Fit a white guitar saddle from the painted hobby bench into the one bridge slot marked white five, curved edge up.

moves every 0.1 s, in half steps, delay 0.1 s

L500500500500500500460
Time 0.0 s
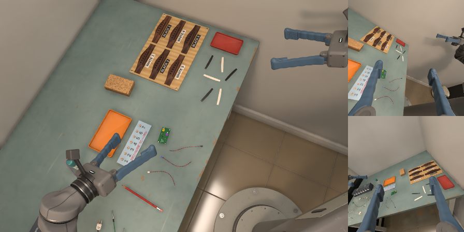C569 R553680366413539531543527586124e685690348 L454696305555541573582458461124e446649182

L495496516493494499460
L487492538483482499460
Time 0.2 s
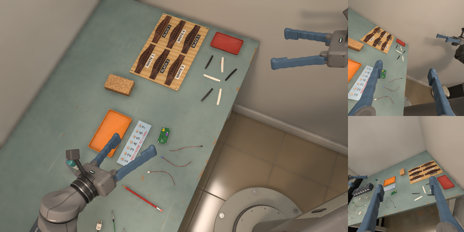C569 R553680366413539531543527586124e685690348 L454696306555541573582457462124e446649182

L485492560476476498500
L491494575476474498460
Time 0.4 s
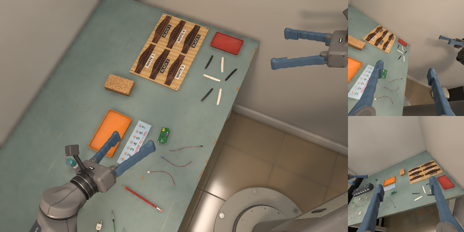C569 R553680366413539532543527586124e685690348 L453695309552544573583455468111e445649183

L500498580477474497480
L505502576480476496500
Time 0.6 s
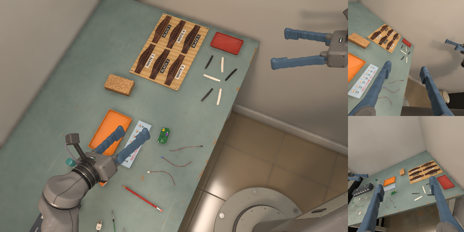C569 R553680366413539532543527586124e685690348 L452695315548549573585453477078e443651186

L510508567481476498500e475652557
L511514560483476499500e481660565
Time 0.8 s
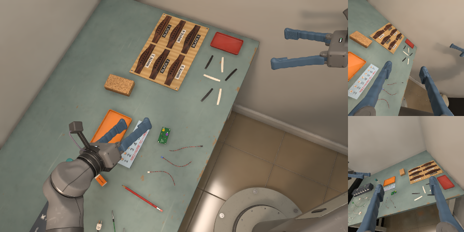C569 R553680366413539532543527586124e685690348 L454696321544553572585451484078e440658190

L512516558484476500500e489634574
L522522562482476501500
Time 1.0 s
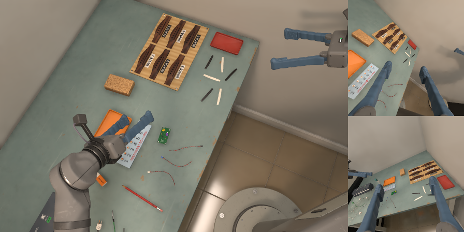C569 R553680366413539532543527586124e685690348 L454696324541556572586450490078e439671195

L540534571477474500500
L557546579471468497500
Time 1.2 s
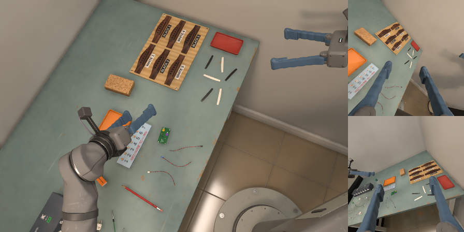C569 R553680366413539532543527586124e685690348 L456699330536560572586449500078e438680201

L570556585468464498500
L577562583467462499500
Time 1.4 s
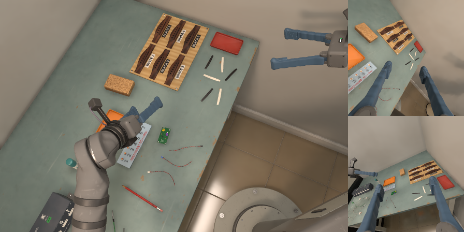C569 R553680366413539532543527586124e685690348 L461703336530565569585448511078e437686210

L581564575467462499500
L583568569466462498500
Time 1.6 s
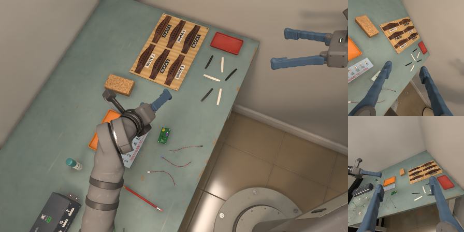C569 R553680366413539532543527586124e685690348 L467708343524572565583450525078e437691221

L585570563466462498500
L588574560466462498500
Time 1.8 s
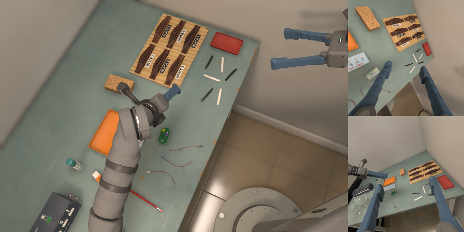C569 R553680366413539532543527586124e685690348 L474714349518578560579452538078e438693232

L590576557466464498500
L591578553466464498500
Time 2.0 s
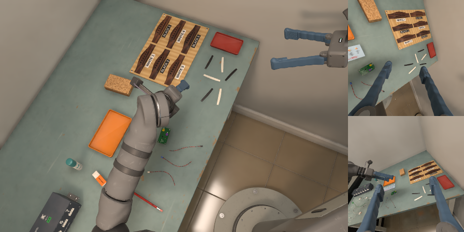C569 R553680366413539532543527586124e685690348 L481720353513583554574455550078e441695244

L591580550466464498500e551490631
L590580547466464498500e550470625
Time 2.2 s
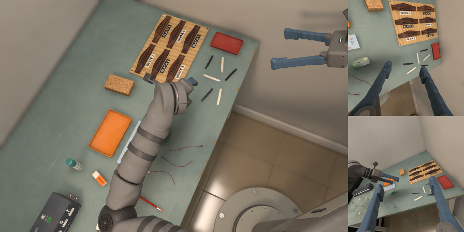C569 R553680366413539532543527586124e685690348 L488726358509588547568460562078e445696255

L589582543466464498500e556462622
L588584540466464498500e565466617
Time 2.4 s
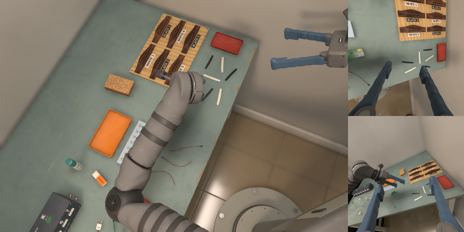C569 R553680366413539532543527586124e685690348 L495733362505592539561466572078e449695265

L588588538466464498500e575470611
L585590535466462498500e585484607
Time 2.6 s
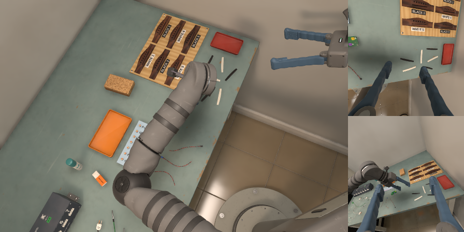C569 R553680366413539532543527586124e685690348 L502739365503595530553473580078e453692275

L582594533468462498500e596502598
L574592529468464498500e597506586
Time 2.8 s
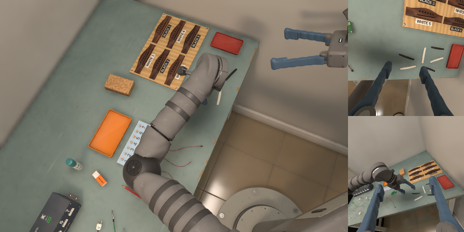C569 R553680366413539532543527586124e685690348 L509747368501598521544481588078e460690284

L556582520467464496500e590504573
L537564512470468496500
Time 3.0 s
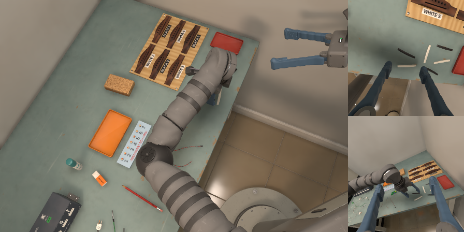C569 R553680366413539532543527586124e685690348 L515755370500599511535489593078e468690291

L519538505478476498500
L510518500490488500500
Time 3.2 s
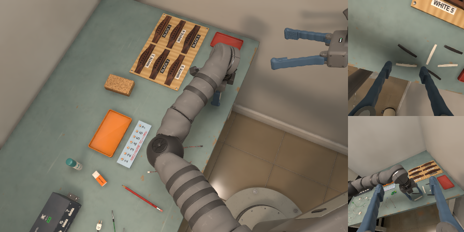C569 R553680366413539532543527586124e685690348 L518760371500600503526498597078e475691297

L503506500
hold
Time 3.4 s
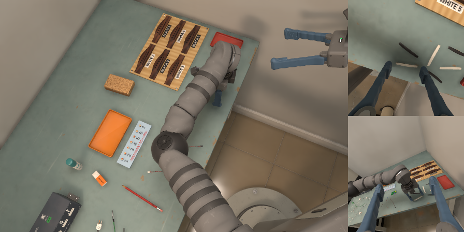C569 R553680366413539532543527586124e685690348 L519761371500600500523500597078e478691299

hold
L502514501
L503528503
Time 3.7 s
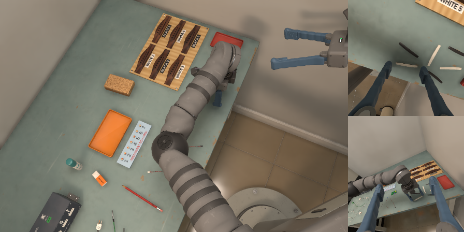C569 R553680366413539531543527586124e685690348 L519761371500600500523500597078e478691299

L505536504
L503536503
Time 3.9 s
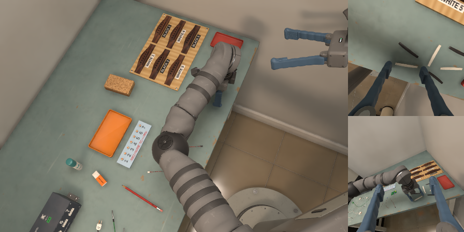C569 R553680366413539531543527586124e685690348 L519763371500600500523500597078e478692299

L502532501
L502524501
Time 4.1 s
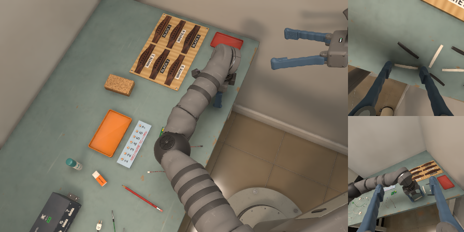C569 R553680366413539532543527586124e685690348 L519766372500600500523500597078e479693299

L500516500
hold
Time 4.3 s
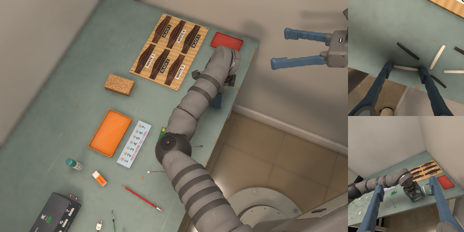C569 R553680366413539531543527586124e685690348 L519768372500600500523500597078e480694299

hold
hold
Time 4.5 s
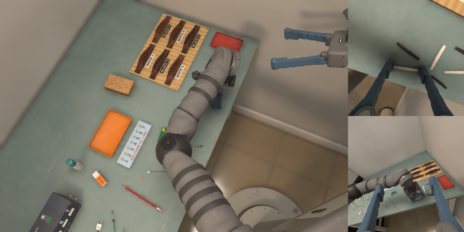C569 R553680366413539531543527586124e685690348 L519768372500600500523500597078e480695298

L500504500500500500490
L500504500500500500490
L500504500500500500490
hold
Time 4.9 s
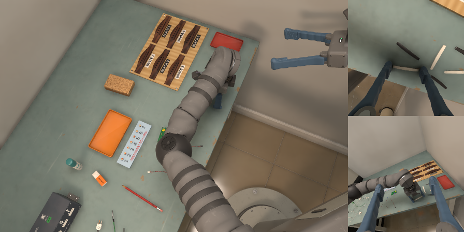C569 R553680366413539531543527586124e685690348 L519768372500600500523500597078e480695298

L500504500500500500490
hold
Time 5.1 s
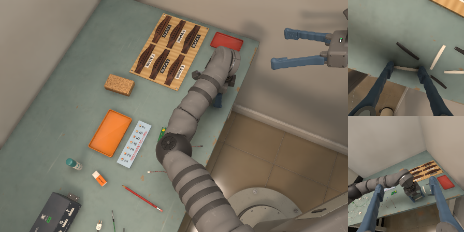C569 R553680366413539531543527586124e685690348 L519768372500600500523500597068e480695299

hold
hold
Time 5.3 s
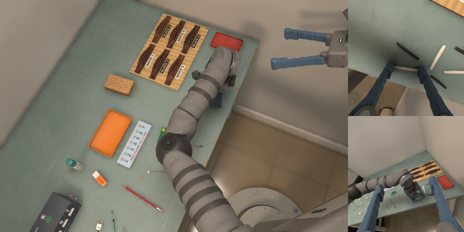C569 R553680366413539531543527586124e685690348 L519768372500600500523500597067e480695299

L498500499
L498490499
L498474499
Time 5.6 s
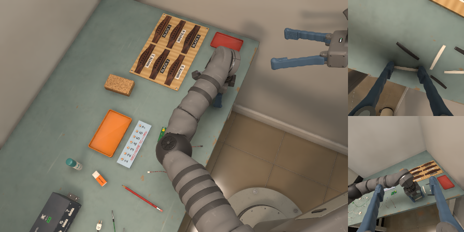C569 R553680366413539531543527586124e685690348 L519768372500600500523500597066e480695299

L500456500
L500454500
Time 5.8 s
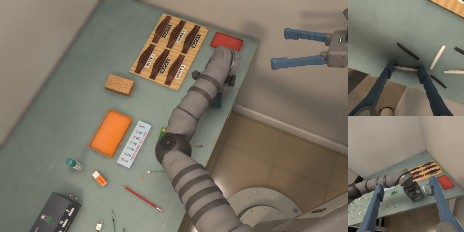C569 R553680366413539531543527586124e685690348 L519767372500600500523500597066e480694298

L500468500
hold
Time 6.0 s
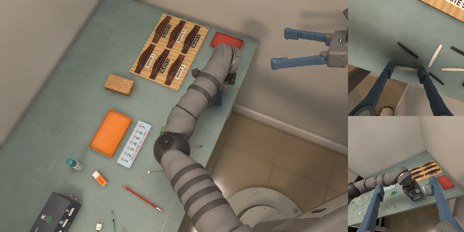C569 R553680366413539531543527586124e685690348 L519763372500600500523500597066e479692299

hold
hold
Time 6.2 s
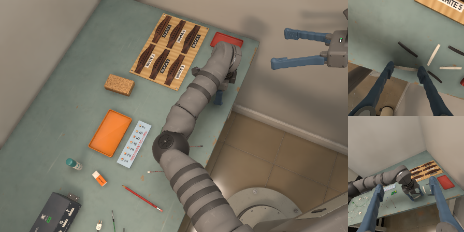C569 R553680366413539531543527586124e685690348 L519761372500600500523500597066e478691299

hold
R492506504493496505460 L502486501504502485500
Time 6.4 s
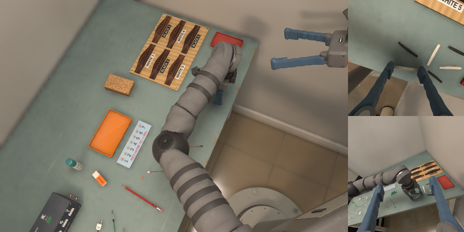C569 R553680366413539531543527586124e685690348 L519761372500600500523500597066e478691299

R481512508488490508460 L504468501508504471500
R473518511483486512460 L502450501510506459500
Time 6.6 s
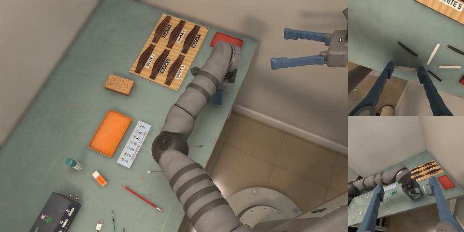C569 R553680367413538530542529586124e685690348 L519760372503600501523498597066e478691299

R467522515480484512500 L500436503511508455500
R467526519480484512500 L499430504512508453500
